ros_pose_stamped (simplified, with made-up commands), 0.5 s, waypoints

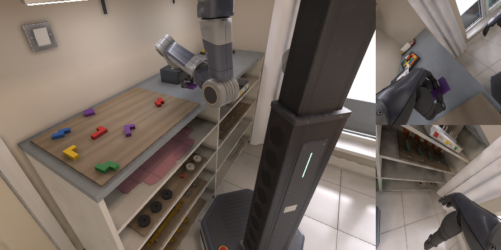R 220 -332 624, -1 0 -100, 100 1 -1, 96, tips 15 -12 123, 21 106 124, 4 106 125, -13 107 122, -28 104 102. L 365 229 922, 0 0 -100, -68 74 0, 7, tips 18 -31 107, 18 -61 108, 7 -45 63, -10 -43 55, -22 -42 51. Base. Camera -533 418 1327, 81 -16 -56, -22 -97 -4
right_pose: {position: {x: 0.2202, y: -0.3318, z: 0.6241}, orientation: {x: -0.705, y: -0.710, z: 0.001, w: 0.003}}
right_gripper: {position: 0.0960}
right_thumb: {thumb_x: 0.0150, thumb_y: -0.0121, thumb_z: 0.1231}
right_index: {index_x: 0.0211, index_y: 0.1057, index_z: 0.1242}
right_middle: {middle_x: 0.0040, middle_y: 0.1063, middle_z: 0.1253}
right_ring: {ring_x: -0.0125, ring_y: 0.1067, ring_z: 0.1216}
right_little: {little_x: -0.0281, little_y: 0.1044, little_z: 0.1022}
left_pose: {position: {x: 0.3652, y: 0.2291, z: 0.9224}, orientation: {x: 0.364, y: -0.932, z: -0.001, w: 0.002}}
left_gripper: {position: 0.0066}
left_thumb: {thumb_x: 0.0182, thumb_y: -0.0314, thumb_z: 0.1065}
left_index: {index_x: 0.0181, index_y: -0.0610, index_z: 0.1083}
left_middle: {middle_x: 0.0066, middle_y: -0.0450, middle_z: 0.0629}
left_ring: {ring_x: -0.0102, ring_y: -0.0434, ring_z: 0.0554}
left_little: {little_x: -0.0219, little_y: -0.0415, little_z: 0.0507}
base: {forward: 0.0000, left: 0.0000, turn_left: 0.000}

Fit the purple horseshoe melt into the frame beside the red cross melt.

right_pose: {position: {x: 0.2202, y: -0.3318, z: 0.6242}, orientation: {x: -0.705, y: -0.710, z: 0.002, w: 0.002}}
right_thumb: {thumb_x: 0.0149, thumb_y: -0.0120, thumb_z: 0.1231}
left_pose: {position: {x: 0.3648, y: 0.2293, z: 0.9226}, orientation: {x: 0.364, y: -0.931, z: 0.000, w: 0.002}}
left_gripper: {position: 0.0000}
left_thumb: {thumb_x: 0.0181, thumb_y: -0.0378, thumb_z: 0.1029}
left_index: {index_x: 0.0200, index_y: -0.0519, index_z: 0.1035}
left_ring: {ring_x: -0.0104, ring_y: -0.0437, ring_z: 0.0552}
left_little: {little_x: -0.0211, little_y: -0.0407, little_z: 0.0514}
base: {forward: 0.0527, left: -0.0527, turn_left: 0.000}
